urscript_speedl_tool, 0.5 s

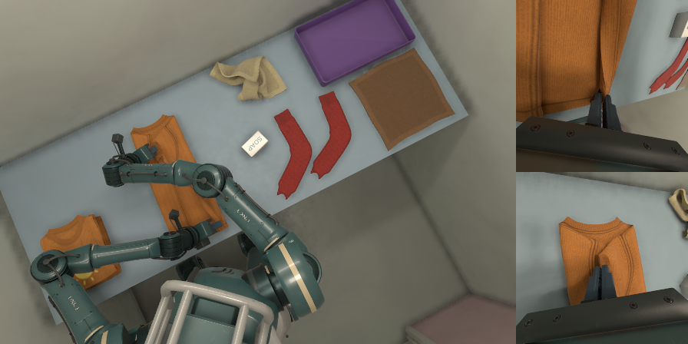R -343 1225 236, 25 84 48, 79 -46 41, 2. L -127 1233 -9, 52 81 25, 73 -58 37, 4. Base. Camera 2061, 0 99 13, 100 0 0

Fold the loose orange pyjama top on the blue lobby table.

speedl(in_tool([-0.005, 0.029, 0.017, 0.00, 0.00, 0.00]), a=5) # right
rq_move(247) # right
speedl(in_tool([0.000, 0.005, 0.004, 0.00, 0.00, 0.00]), a=5) # left
rq_move(244) # left
set_base([0.000, 0.000, 0.000])
